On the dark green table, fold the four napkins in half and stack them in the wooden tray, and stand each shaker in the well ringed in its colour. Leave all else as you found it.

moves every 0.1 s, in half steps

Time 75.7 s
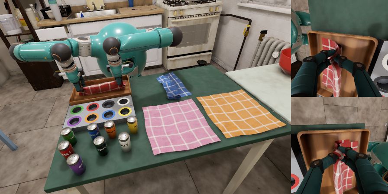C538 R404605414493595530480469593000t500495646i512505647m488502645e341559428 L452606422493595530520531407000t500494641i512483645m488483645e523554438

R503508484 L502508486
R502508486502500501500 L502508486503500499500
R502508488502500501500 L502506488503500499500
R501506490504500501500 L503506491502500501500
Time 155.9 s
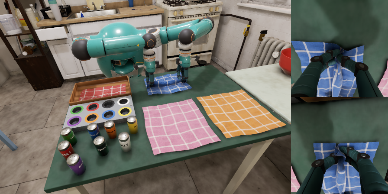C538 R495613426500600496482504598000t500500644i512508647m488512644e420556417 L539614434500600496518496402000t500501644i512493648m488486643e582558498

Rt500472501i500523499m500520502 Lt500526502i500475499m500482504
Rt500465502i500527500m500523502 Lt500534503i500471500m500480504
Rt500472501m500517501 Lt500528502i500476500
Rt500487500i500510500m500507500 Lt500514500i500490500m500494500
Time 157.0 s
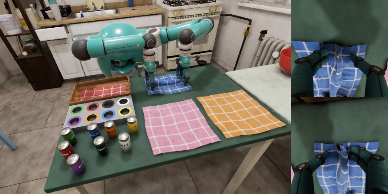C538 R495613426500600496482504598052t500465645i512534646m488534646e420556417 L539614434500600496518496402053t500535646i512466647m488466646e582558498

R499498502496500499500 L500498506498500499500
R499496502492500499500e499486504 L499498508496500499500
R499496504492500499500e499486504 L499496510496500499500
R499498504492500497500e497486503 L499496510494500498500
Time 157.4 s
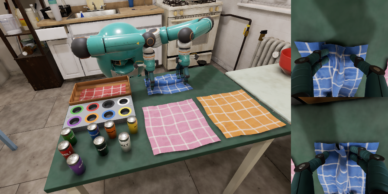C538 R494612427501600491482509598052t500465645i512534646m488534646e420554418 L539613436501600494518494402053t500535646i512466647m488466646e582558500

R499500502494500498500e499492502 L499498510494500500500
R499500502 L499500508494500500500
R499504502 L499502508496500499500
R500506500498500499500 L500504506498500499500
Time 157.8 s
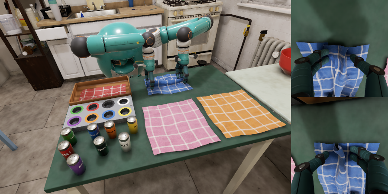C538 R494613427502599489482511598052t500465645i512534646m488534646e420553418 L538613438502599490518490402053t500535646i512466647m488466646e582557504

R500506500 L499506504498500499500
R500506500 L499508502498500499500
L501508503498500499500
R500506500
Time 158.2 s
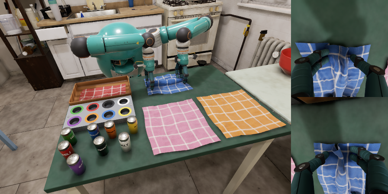C538 R494613427502599488482512598051t500465645i512534646m488533646e420553418 L538614439502599488517488402052t500535646i512467646m488466646e582557505

Rm500501501
R501506498i500501501 L501504496
R499506496 L502504494
R500506494 L503504492
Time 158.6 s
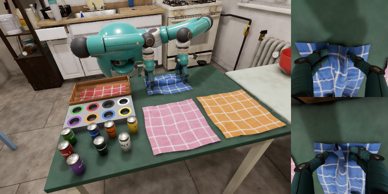C538 R494613427503599489482512598052t500465645i512534646m488534647e420553418 L538614438502599489518488402053t500535646i512465646m488465646e582557505

R500506494 L503506491
R501506492497500501500 L504506489m500501500
R501506490 L504506489
R502508488 L502506486i500503501
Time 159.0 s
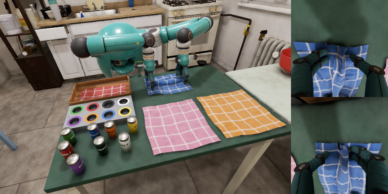C538 R495613426502599488482512598054t500465645i512536647m488537647e420553418 L539614437502599489518489402055t500535646i512462646m488465646e582557503

R502508488i500498500m500498500 L503506484i500504501
R502508486i500497500m500496500 L505506485i500505501
R502508486m500494500 L506506483i500508500
R502508486m500492500 L504508482i500510500m500502501
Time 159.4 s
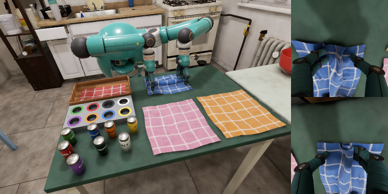C538 R495613425502599489482511598055t500465645i512534647m488540647e420554418 L539613435502599489518489402056t500535646i512460647m488465646e582558501

R503508484m500490500 L504508482i500511500
R503508484i500500499m500489499 L506508483i500512499
R502508486m500488499 L506508483i500513499m500502500
R502508488m500489499 L505508485i500513499m500500499
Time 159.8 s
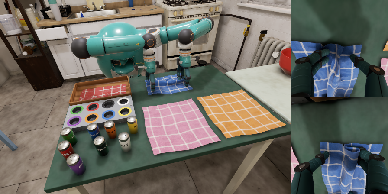C538 R495613423502599489482512598053t500465645i512534646m488536646e420554418 L539614432502599489518489402052t500535646i512467647m488465647e582558499

R501506490 L504506487
R501506490i500500501 L504506487i500498500
R501506490m500502500 L504504489i500494500m500505500e498492499
R501506492i500497501m500505501 L503504491i500493500m500507500e498492499
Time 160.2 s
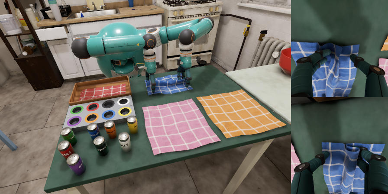C538 R496613421502599488482512598052t500465645i512538647m488529646e420555418 L540614430502599489517489402053t500535646i512469646m488462646e582558498

R501508492 L503504491m500508500
Ri500494500m500504500 Lm500508500
Ri500492500m500502500
Ri500491500 Lm500506500
Ri500490500 Li500498501
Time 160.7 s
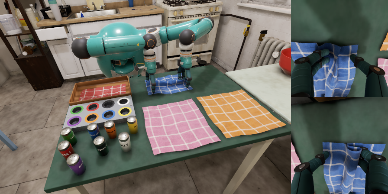C538 R496613421502599489482511598054t500465645i512539647m488534647e420555418 L540614429502599489517488402052t500535646i512467646m488467647e581558497

hold
Rt500502500i500496500m500498500 Lt500505500i500492501m500498500
R499506496t500508499i500494499m500494499 L501498498t500509500i500487500m500492500
R499504496t500503500i500497500m500498500 L501494498i500485500m500490500
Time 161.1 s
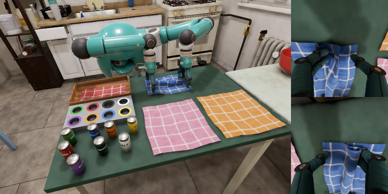C538 R496613421502599489482511598053t500466645i512538647m488533647e420555418 L540614429502599488517488402055t500538646i512465647m488467647e581558497

R501502498t500498500i500495500m500501500 L500488500i500487500
R500500500i500495500 L499486502i500495500
R499498502i500495500 L499486502i500502500
R499498502t500499500i500496500 L499488504i500505500
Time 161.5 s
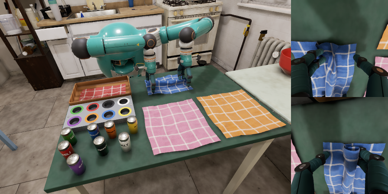C538 R496613421502599488482512598050t500466645i512534647m488532646e420554418 L540611429502599488517488402072t500544646i512452647m488458647e581557498

R499498504502500501500i500499500 L499492508502500501500
R499500504504500499500 L499498510504500501500
R500500506506500500500i500501500 L497500516508500503500
R500500506506500502500 L496502520510500501500
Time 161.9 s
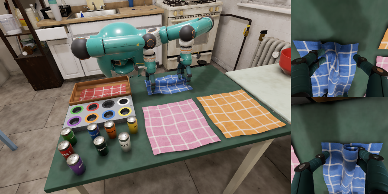C538 R495613422502600491482509598049t500466645i512532647m488533646e420555417 L540610432501600491518491402070t500544646i512456647m488458647e581557498

R499500508506500502500 L498504518
R497502508506500502500 L498506514504500501500
R497502508506500500500 L497510509
R499502508504500499500 L498514506
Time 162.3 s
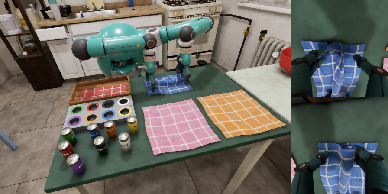C538 R495613424501600495482505598050t500466645i512533647m488533646e420556417 L539611435501600495518495402070t500544646i512456647m488458647e582557499

R499502508504500501500 L499514502
R499502508504500501500 L500510500
R499502508504500501500 L500508500
R497502508504500501500 L500508500
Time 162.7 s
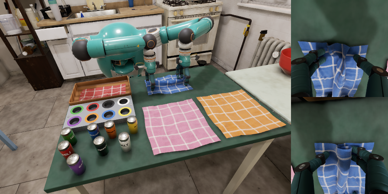C538 R495613425500600497482503598050t500466645i512533647m488533646e420556417 L539613435501600495518495402070t500544646i512456647m488458647e582557500

R498502506504500501500 L502506501
R499502504 L502504501
R501502503 L500504500
Rt500505500i500495500m500495500 Lt500495500i500505500m500505500
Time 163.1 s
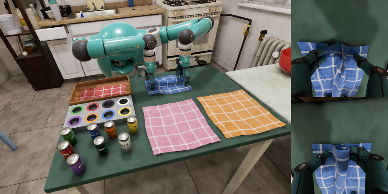C538 R495613427500600500482500598050t500466645i512533647m488533646e421557417 L539614435501600495518495402070t500544646i512457647m488458647e582558500

hold
R500500500t500505500i500495500m500495500 Lt500495500i500505500m500505500
Rt500505500i500495500m500495500 Lt500495500i500505500m500505500
Rt500505500i500495500m500495500 Lt500495500i500505500m500505500
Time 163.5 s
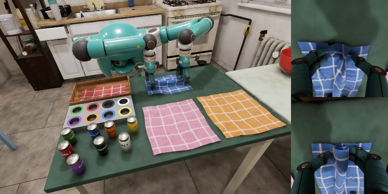C538 R495614427500600500482500598038t500472645i512527647m488527646e421557417 L539614436501600495518495402062t500539646i512458646m488462647e582558500

Rt500505500i500495500m500495500 Lt500495500m500505500
Rt500505500i500495500m500495500 Lt500495500i500501500m500505500
Rt500505500i500495500m500495500 Lt500495500m500505500
Rt500505500i500495500m500495500 Lt500495500m500505500
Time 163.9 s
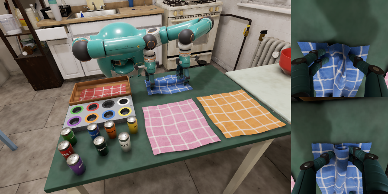C538 R495613427500600499482500598026t500478645i512521647m488521646e421557417 L539614436501600496518495402054t500533646i512458646m488466647e582558500

Rt500505500i500495500m500495500 Lt500495500i500501500m500505500
Rt500505500i500495500m500495500 Lt500495500m500505500
Rt500505500i500495500m500495500 Lt500494500m500505500
Rt500505500i500495500m500495500 Lt500495500i500501500m500505500
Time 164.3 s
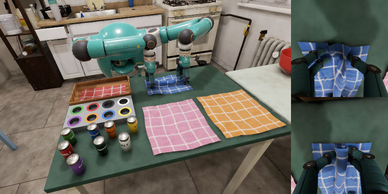C538 R495613427500600499482500598014t500484645i512516647m488515646e421557417 L539614436501600495518495402045t500526646i512457646m488470647e582558500

Rt500505500i500495500m500495500 Lt500495500m500505500
Rt500505500i500495500m500495500 Lt500495500m500505500
Rt500505500i500495500m500495500 Lt500495500m500506500
Rt500505500i500495500m500495500 Lt500495500
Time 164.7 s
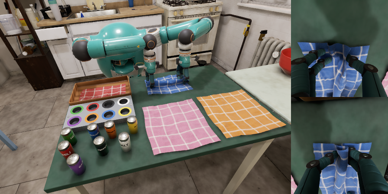C538 R495613427500600499482500598003t500490645i512510647m488510647e421557417 L539614436501600495518495402038t500520646i512457646m488473647e582558500

Rt500505500i500495500m500495500 Lt500495500m500506500
Rt500505500i500494500m500495500 Lt500495500m500501499
Rt500505500i500494500m500494500 Lt500495500
Rt500506499i500493499m500494499 Lt500495500
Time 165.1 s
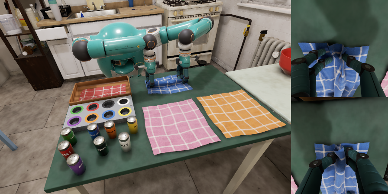C538 R495613427500600500482500598000t500493647i512506648m488506648e421557417 L539614435501600495518495402031t500514646i512457646m488475647e582558500

Rt500510495i500491496m500492496 Lt500495500
Rt500523488i500481491m500482491 Lt500495499
Rt500532478i500474484m500474485 Lt500495500
Rt500533478i500473484m500473485 Lt500495500
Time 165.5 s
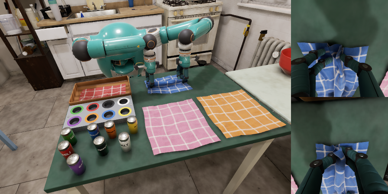C538 R495613427500600499482500598000t500494646i512505648m488505647e421557417 L539614435501600495518495402025t500508645i512457646m488475646e582558500

Rm500474485 Lt500496500
Lt500495500
Lt500493497i500507500m500505499
Lt500483490i500517499m500515496
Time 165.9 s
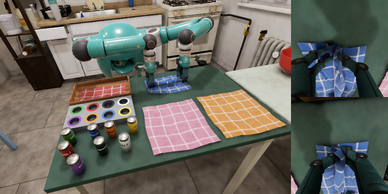C538 R495613427500600499482500598000t500494646i512505648m488505647e421557417 L539614435501600495518495402019t500502645i512457646m488476646e582558500

Lt500475482i500527496m500524492
Lt500478484i500526495m500521492
Lt500482487i500517495m500521492
Lt500485491i500512497m500522492
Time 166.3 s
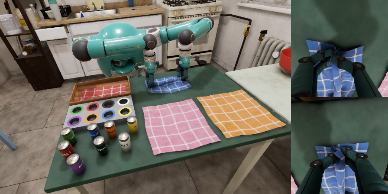C538 R495613427500600500482500598000t500494646i512505648m488505647e421557417 L539615435501600495518495402000t500489637i512477644m488482645e582558500

L500498500
L500496500t500486489i500514496m500525490
Lt500485488
hold
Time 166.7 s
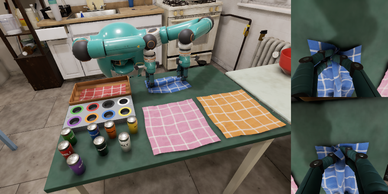C538 R495613427500600499482500598000t500494646i512505648m488505647e421557417 L539614435501600495518495402000t500490640i512478644m488481646e582557500

Lm500525490
hold
R500500500
R500498500 L502498501m500526489
R500494500 L500494500
R500492500 L500492500i500514495
R500490500e501492503 L500492500
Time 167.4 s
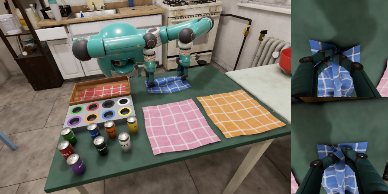C538 R495612427500600499482500598000t500494646i512505648m488505647e421556417 L539613435501600495518495402000t500490640i512478645m488481647e582557500

R502490501e497488503 L500490500
R502488501 L498488499
R501486498 L498486499
R500484500 L498484499
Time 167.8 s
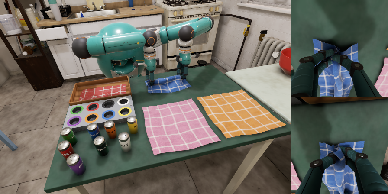C538 R495609427500600500482500598000t500494646i512505648m488505647e421554418 L539610435501600495518495402000t500491640i512479645m488482647e582557500

R500480500 L498480499
R498476499 L498476499502500501500
R497472501503498499500 L498472499504498501500
R496468501 L496468499
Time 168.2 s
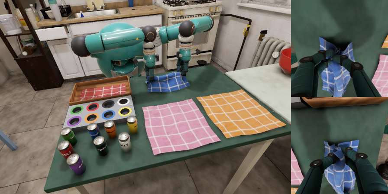C538 R495604427500600501481499598000t500494646i512505648m488505647e420552418 L538604435500600496519496402000t500491640i512479645m488482647e581556498

R494462500500498500500 L494462500503498499500
R494460500 L494460500
R491460501500498500500e494474506 L494460500504498501500
R491462501 L492462499
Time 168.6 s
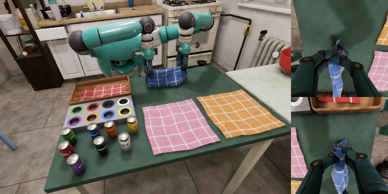C538 R493595427500600500480500598000t500494646i512505648m488505647e419548419 L537595435500600498520498402000t500490640i512478645m488482647e580555495

R489468501500498500500 L490466499502498501500
R487472502 L488472498504498501500
R482476503500498500500 L482476498
R474480502 L475480500
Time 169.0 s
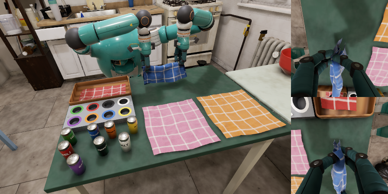C538 R489589428500600500479500598000t500494646i512505648m488505647e416545420 L533589435500600500521500402000t500491640i512479645m488482647e579553492

R464482501 L464482501
R455482502 L456484500e484484472
R447484501e450488492 L448484500
R441484501e446488493 L441484501
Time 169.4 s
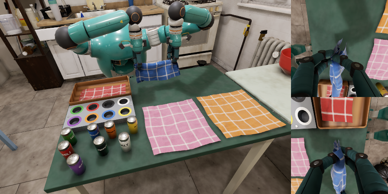C538 R479585428501600500479500598000t500494646i512505648m488505647e407543418 L523586435500600500521500402000t500491640i512479645m488482647e576550486

R434486501e439492493 L434486501
R432490501e437496494 L430488500
R430490502 L428488501
R430490502 L428490501
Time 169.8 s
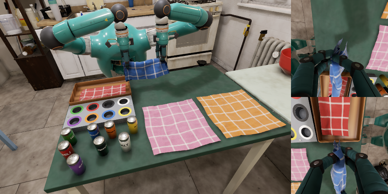C538 R466583428501600500479500598000t500494646i512505648m488505647e393541416 L510583436500600500521500402000t500490640i512478645m488482647e569547475

R430492502 L430494502
R434496501 L434496501
R438498503e439500507 L439498501
R442500504 L442500502
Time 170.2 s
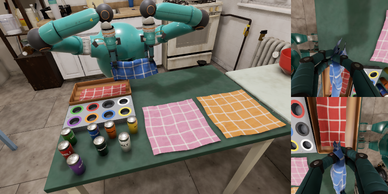C538 R451582429501600500479500598000t500494646i512505648m488505647e378542417 L495582436500600500521500402000t500491640i512479645m488482647e561544465

R444500503 L442500502
R444500503 L444500503
R444500503 L444500503e463486473
R446502503 L447502501e460486474
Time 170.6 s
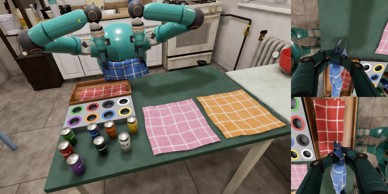C538 R437582429501600500479500598000t500494646i512505648m488505647e366544419 L481582437500600500521500402000t500491640i512478645m488482647e552541458

R448502504 L449502502e459486476
R449502502 L449502502
R451502503 L449500502
R453502503501500503500 L453502503
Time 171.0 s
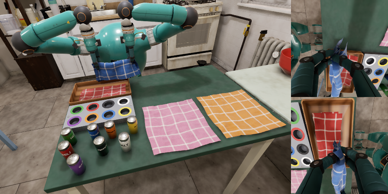C538 R427582430501600500479500598000t500494646i512505648m488505647e355546424 L471583437501600500521500402000t500490640i512478645m488482647e543538453

R454502504 L455504502
R455502502e453502529 L455504502
R457502503 L457502503
R461504504 L459502503
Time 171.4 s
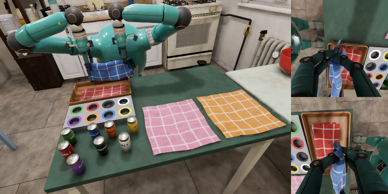C538 R415583431500600500479499598000t500494646i512505648m488505647e345547429 L460583438501600500521500402000t500491640i512479645m488482647e534537449

R463504503 L463504503
R463504503 L466504501
R465504503 L466504501
R470504503 L467504504
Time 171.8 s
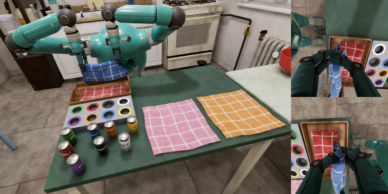C538 R408584431500600500479500598000t500494646i512505648m488505647e337549435 L453584438501600500521500402000t500491640i512478645m488482647e526536446

R472504503 L472504503
R474504502 L474504502
R477504501 L477504501
R480504502 L481502500
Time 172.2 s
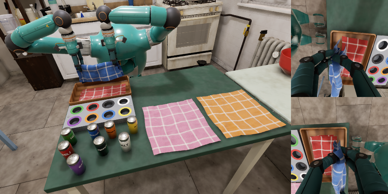C538 R402585432500600501479499598000t500494646i512505648m488505647e332550440 L446585439501600500521500402000t500491640i512479645m488482647e521536445

L489502501
hold
hold
hold
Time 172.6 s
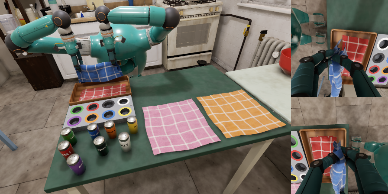C538 R401585432500600501479499598000t500494646i512505648m488505647e331550441 L445585439500600500521500402000t500491640i512479645m488482647e520536444

R500500500501500498500
hold
hold
hold
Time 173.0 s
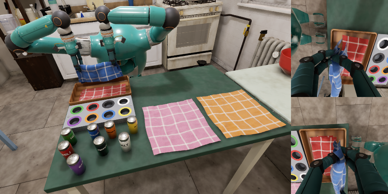C538 R401585432500600501479499598000t500494646i512505648m488505647e331550441 L445585439500600500521500402000t500490640i512478645m488482647e520536444

hold
hold
hold
hold
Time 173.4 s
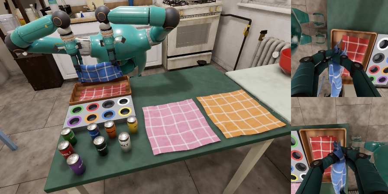C538 R401585432500600501479499598000t500494646i512505648m488505647e331551441 L445585439500600500521500402000t500491640i512479645m488482647e520536444

hold
hold
R497502501 L501504503
R497506503 L501508504
R499510504 L501510504
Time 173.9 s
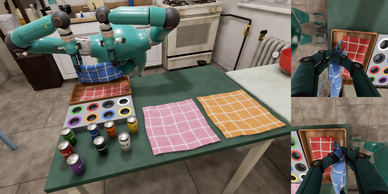C538 R401585432500600501479499598000t500494646i512505648m488505647e330551442 L446586439500600500521500402000t500491640i512479645m488482647e520536444

R499512504 L501510504
R499512504 L501512503
R497514503 L501512503
R497514503 L501514503
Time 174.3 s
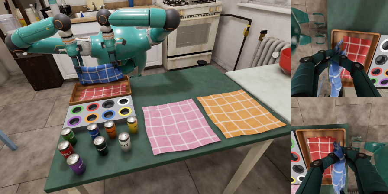C538 R401588433500600501479499598000t500494646i512505648m488505647e329551443 L446588440500600500521500402000t500490640i512478645m488482647e520537444

R499514502 L501516503
R500516500 L499516502
R501518498502500501500 L501518498502500501500
R500518494504500501500 L502518494504500501500
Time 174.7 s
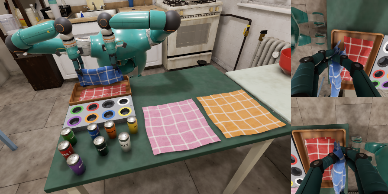C538 R400591433500600501479499598000t500494646i512505648m488505647e329552443 L446592441500600500521500402000t500491640i512479645m488482647e521539443

R501518490506500502500 L503518491506500502500
R504518489506500502500 L504518489508500503500e506512496
R504518487508500501500 L503518484508500501500
R503516484510500501500 L504516482508500501500
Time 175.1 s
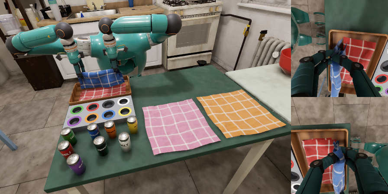C538 R401595431499600505479495598000t500494646i512505648m488505647e330554441 L447596438499600505521505402000t500491640i512479645m488482647e522542442

R504514480509500503500 L504514482509500503500
R505512478509500503500 L504514480509500503500
R504512480510500501500 L505514478510500501500
R504514480510500501500 L504514480512500502500
